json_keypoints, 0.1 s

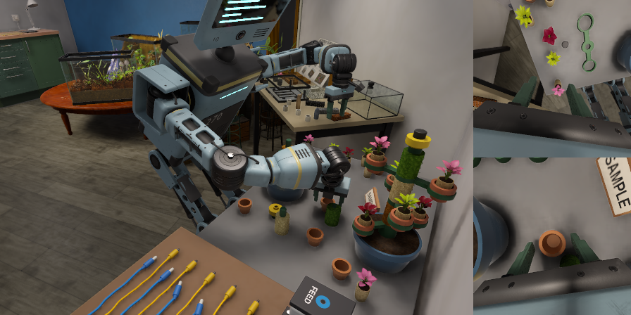R 583 -17 743, -8 34 -94, 98 21 -1, 69. L 460 322 919, 0 0 -100, -49 -87 0, 58. Base. Camera 800 -826 1373, -52 69 -50, 81 59 -2
{"right": {"points": [592.4, -57.4, 855.5, 539.3, -26.0, 743.3, 626.8, -7.4, 742.7]}, "left": {"points": [460.2, 321.2, 1039.0, 441.2, 287.6, 919.0, 478.9, 355.5, 919.1]}, "base": [0.0, 0.0, 0.000]}

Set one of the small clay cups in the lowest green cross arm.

{"right": {"points": [591.3, -57.5, 856.2, 549.8, -23.5, 743.7, 616.2, -9.9, 743.7]}, "left": {"points": [460.2, 321.2, 1038.9, 441.2, 287.6, 918.9, 478.9, 355.5, 919.0]}, "base": [0.0, 0.2, 0.000]}
